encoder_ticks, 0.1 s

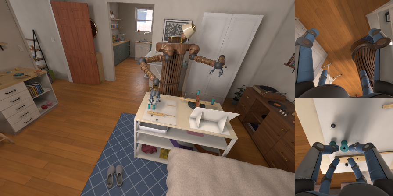R joints 84 90 -109 96 89 -72 6, 533 -639 923, 0 1 -100, 99 11 0, 48, tips 0 -34 179, 34 0 179, 0 34 179, -34 0 179. L joints 6 86 86 126 -90 -95 30, 251 662 1080, 0 0 -100, 95 -31 0, 195, tips 0 110 179, 110 0 179, 0 -110 179, -110 0 179. Torso joints 363. Base. Camera 1700 -1247 1790, -78 34 -53, 37 93 6
3001,3076,803,3137,3060,1232,2114,48,0,-34,179,34,0,179,0,34,179,-34,0,179,2117,3028,3025,3480,1023,969,2392,195,0,110,179,110,0,179,0,-110,179,-110,0,179,363,0,0,2048

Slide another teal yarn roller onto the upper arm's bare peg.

2999,3075,794,3138,3054,1242,2119,48,0,-34,179,34,0,178,0,34,179,-34,0,179,2117,3032,3018,3480,1016,966,2391,195,0,110,179,110,0,179,0,-110,179,-110,0,179,358,0,0,2048
